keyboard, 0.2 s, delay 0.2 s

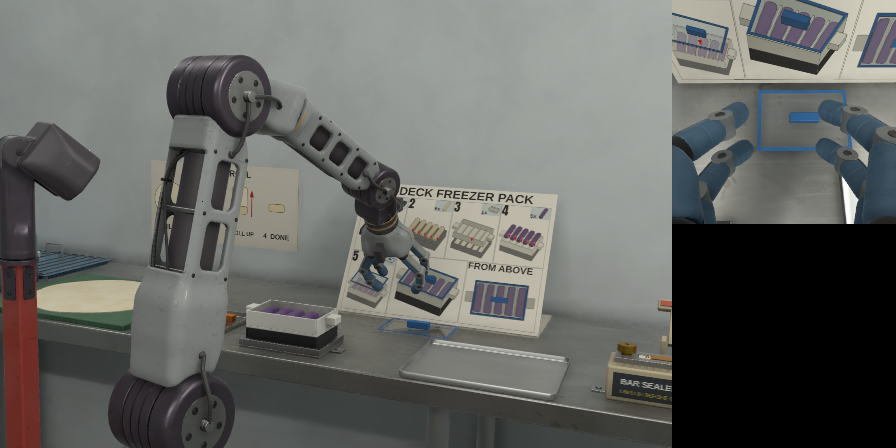R 129 322 1521, 26 78 57, 92 -4 -38, 56, tips 18 -36 147, 18 36 147, -18 36 147, -18 -36 147. Base. Camera 432, 0 14 99, 100 -3 0

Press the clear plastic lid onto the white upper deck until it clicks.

> d10 f19 w6 j1
